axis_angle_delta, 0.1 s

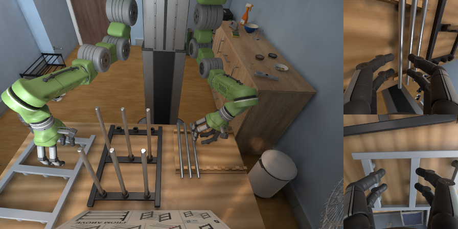R 640 -351 96, 0 0 -100, 100 -9 0, 61, tips 18 -39 147, 18 39 147, -18 39 147, -18 -39 147. L 526 160 60, 0 -49 -87, 1 -87 49, 27, tips 19 22 147, 18 -21 147, -18 -21 146, -18 21 147. Base. Camera 1008 -4 666, -71 6 -70, 2 100 6

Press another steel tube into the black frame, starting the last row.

right position: 0.0 0.0 0.0; gripper: 6.2; thumb: 0.0 0.0 0.0; index: 0.0 0.0 0.0; middle: 0.0 0.0 0.0; ring: 0.0 0.0 0.0
left position: 0.0 -0.3 -0.6; gripper: 2.6; thumb: 0.0 -0.3 0.0; index: 0.0 0.2 0.0; middle: 0.0 0.2 0.0; ring: 0.0 -0.2 0.0
base: 0.0 0.0 0.0
